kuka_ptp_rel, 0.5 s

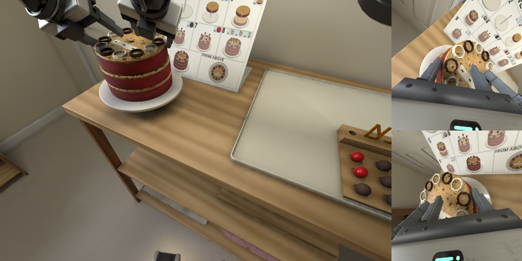R joints 115 -10 -106 64 -98 56 89, 572 168 188, 66 27 -70, 3 -94 -34, 70. L joints 113 67 -103 101 -91 52 49, 566 293 183, 68 -26 -69, 4 -92 39, 70. Torso joints 344. Base. Camera 119 9 355, 66 8 -74, 11 -99 0

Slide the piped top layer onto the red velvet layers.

R: PTP_REL {A1 -0.44, A2 -0.10, A3 -0.25, A4 -0.24, A5 -0.13, A6 -0.19, A7 -0.33}
R: GRIP(68.4)
L: PTP_REL {A1 -0.47, A2 0.38, A3 -0.19, A4 0.42, A5 -0.76, A6 -0.64, A7 0.42}
L: GRIP(68.4)
